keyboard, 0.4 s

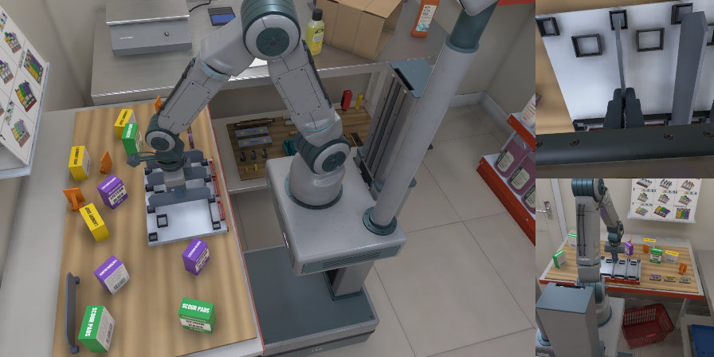R -203 839 647, 3 100 1, -24 0 97, 3. Base. Camera 918, 3 77 64, 100 -4 0

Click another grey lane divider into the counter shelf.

> z17
